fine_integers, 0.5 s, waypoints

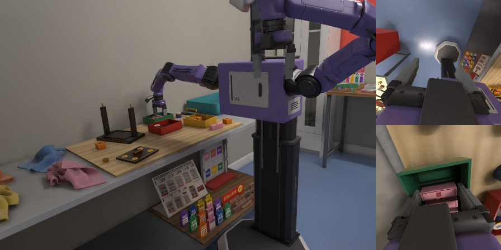R -9 -826 50, 0 0 -100, -1 100 0, 93. L 350 240 409, 0 0 -100, 0 -100 0, 94. Base. Camera 1107 664 510, -65 -71 -28, -72 69 -8
-895,-82555,4991,86,-31379,59,9288,34997,23970,40938,-31415,0,-7,9400,0,0,0

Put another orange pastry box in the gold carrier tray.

1867,-81658,9565,3564,-31160,-64,9288,34987,23973,40941,-31417,-1,-7,9400,3,1,-3
